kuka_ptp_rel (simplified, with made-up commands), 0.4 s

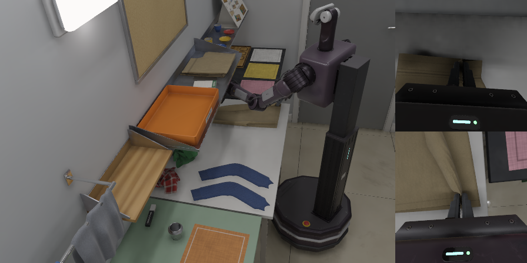R joints -21 -9 6 120 -47 -75 10, 397 -128 27, 35 24 -90, 48 -88 -5, 4. L joints 44 4 -35 46 10 -68 46, 719 189 30, 43 32 -84, 48 -87 -9, 6. Torso joints 765. Base. Camera -730 1584 1324, 61 -53 -59, -70 -71 -8

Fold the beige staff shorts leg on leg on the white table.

R: PTP_REL {A1 -1.58, A2 3.10, A3 -3.79, A4 2.75, A5 2.84, A6 0.12, A7 1.68}
R: GRIP(0.0)
L: PTP_REL {A1 -1.49, A2 1.26, A3 1.01, A4 3.76, A5 -0.15, A6 -1.27, A7 -0.45}
L: GRIP(6.8)
